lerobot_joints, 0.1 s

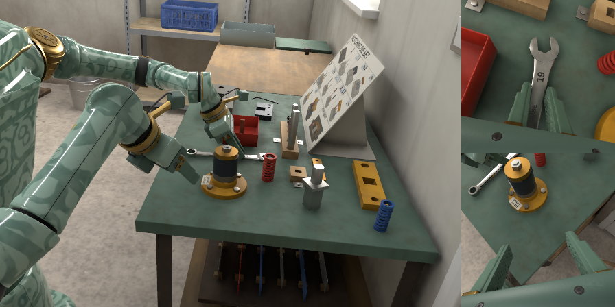R joints 88 25 -59 111 -138 94 -13, 545 15 131, 30 57 -77, 89 -47 0, 74. L joints 73 57 -56 109 76 -98 -94, 622 328 19, 53 11 -84, 19 -98 -1, 20. Torso joints 172. Base. Camera 743 -623 535, -13 87 -48, 98 19 7
{"right_j1.pos": 87.8, "right_j2.pos": 25.2, "right_j3.pos": -59.0, "right_j4.pos": 111.4, "right_j5.pos": -138.1, "right_j6.pos": 93.8, "right_j7.pos": -12.6, "right_grip.pos": 67, "left_j1.pos": 72.8, "left_j2.pos": 56.8, "left_j3.pos": -56.4, "left_j4.pos": 109.2, "left_j5.pos": 76.3, "left_j6.pos": -97.7, "left_j7.pos": -93.7, "left_grip.pos": 18, "t1.pos": 172.0, "forward.pos": 0.0, "left.pos": 0.0, "turn_left.pos": 0.0}

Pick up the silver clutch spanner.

{"right_j1.pos": 87.8, "right_j2.pos": 25.2, "right_j3.pos": -59.0, "right_j4.pos": 111.4, "right_j5.pos": -138.1, "right_j6.pos": 93.8, "right_j7.pos": -12.6, "right_grip.pos": 67, "left_j1.pos": 73.7, "left_j2.pos": 56.8, "left_j3.pos": -56.2, "left_j4.pos": 109.3, "left_j5.pos": 77.5, "left_j6.pos": -98.9, "left_j7.pos": -93.4, "left_grip.pos": 0, "t1.pos": 172.0, "forward.pos": -0.1, "left.pos": 0.0, "turn_left.pos": 0.0}
